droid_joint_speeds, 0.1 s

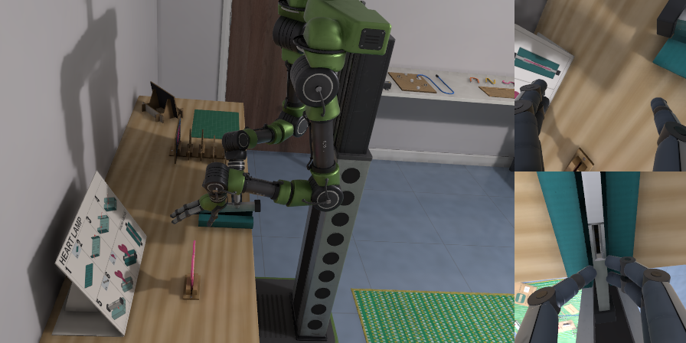R joints -46 -17 119 28 -78 136, 246 25 79, -9 -7 -99, 2 -100 7, 10, tips 0 -13 143, 12 14 146, -12 14 146. L joints 1 -20 122 23 -105 20, 398 166 99, 56 -14 -82, -78 -43 -46, 126, tips 0 75 145, 12 -74 147, -12 -74 147. Torso joints 705. Base. Camera 345 1438 1098, -10 -85 -53, -99 5 10

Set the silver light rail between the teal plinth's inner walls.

[0.01, -0.01, -0.14, 0.02, 0.13, -0.08, 1.00, 0.000, 0.000, 0.000, 0.000, 0.000, 0.000, 0.000, 0.000, 0.000, 0.00, 0.00, 0.00, 0.00, 0.00, 0.00, 0.00, 0.000, 0.000, 0.000, 0.000, 0.000, 0.000, 0.000, 0.000, 0.000, 0.000, 0.000, 0.000, 0.00]
